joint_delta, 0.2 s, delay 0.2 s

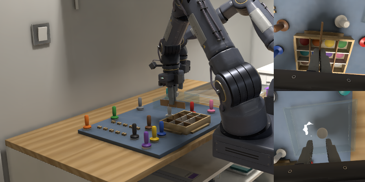R joints 0 47 10 80 -34 56 25, 574 -165 115, 8 0 -100, 2 -100 0, 28. L joints -33 46 -11 95 -12 52 34, 452 27 114, -5 0 -100, 2 -100 0, 2. Torso joints 525. Base. Camera -535 1257 575, 67 -70 -25, -73 -69 -4

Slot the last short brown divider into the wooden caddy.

R543599503273515569384500 L454470504588508460554498
